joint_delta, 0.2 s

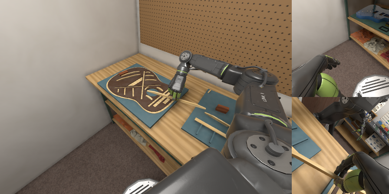R joints 77 69 -82 77 120 -101 -113, 394 -409 971, 0 0 -100, -54 84 0, 4, tips 16 37 125, 25 55 126, 7 56 125, -10 42 58, -21 41 53. L joints -60 8 14 135 38 -47 1, 146 220 773, -8 -38 -92, -98 -13 14, 96, tips 15 12 123, 21 -106 124, 4 -106 125, -13 -107 122, -28 -104 102. Torso joints 460. Base. Head -29 46. Camera 91 -40 1432, 61 -33 -72, -48 -88 0

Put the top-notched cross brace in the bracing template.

R495490510481513541568496t502509498i499495499m500496498r500500500l500500500 Lt500500500 B500500500 E501500
